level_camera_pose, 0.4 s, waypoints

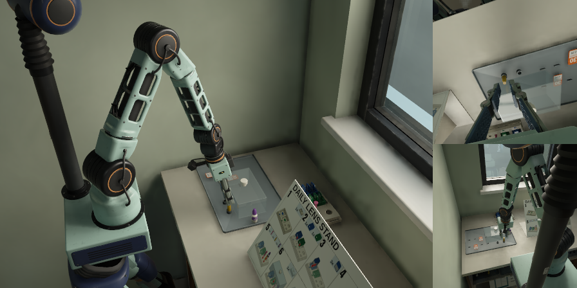R -2 1030 1145, 20 98 5, -27 0 96, 26. Base. Camera 1110, -2 58 82, 100 4 0
R500757536520598505473500596026 B500500500

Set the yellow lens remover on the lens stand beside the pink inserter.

R499767536520598505473500596026
